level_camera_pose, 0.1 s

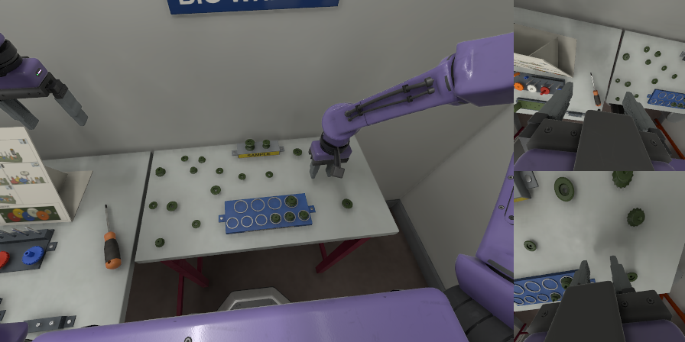R 192 572 373, 0 100 0, 99 0 11, 40. L -431 345 360, 0 100 0, 99 0 10, 94. Base. Head -6 57. Camera 637, 0 84 55, 100 0 0
R548643343500600500599500511040 L392586340500600500599500510094 B500500500 E500500

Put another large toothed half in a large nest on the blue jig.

R561644355500600500599500511040
